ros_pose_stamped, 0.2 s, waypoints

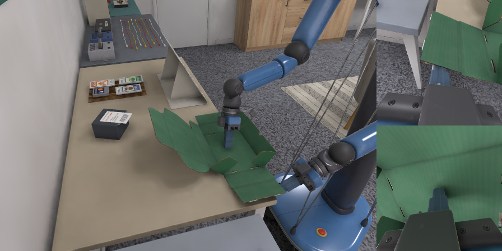R 564 -18 817, 15 33 -93, -1 -94 -33, 0. L 472 230 804, 86 1 -50, 1 -100 0, 0. Base. Camera 902 725 1492, -19 -79 -58, -97 25 -1
right_pose: {position: {x: 0.5641, y: -0.0179, z: 0.8166}, orientation: {x: -0.983, y: 0.015, z: -0.075, w: 0.167}}
right_gripper: {position: 0.0000}
left_pose: {position: {x: 0.4722, y: 0.2296, z: 0.8037}, orientation: {x: -0.867, y: -0.006, z: -0.499, w: 0.001}}
left_gripper: {position: 0.0000}
base: {forward: 0.0000, left: 0.0000, turn_left: 0.000}

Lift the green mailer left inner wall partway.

right_pose: {position: {x: 0.5567, y: -0.0194, z: 0.8035}, orientation: {x: -0.984, y: 0.014, z: -0.067, w: 0.162}}
right_gripper: {position: 0.0001}
left_pose: {position: {x: 0.4752, y: 0.2242, z: 0.8384}, orientation: {x: -0.867, y: -0.007, z: -0.498, w: 0.002}}
left_gripper: {position: 0.0003}
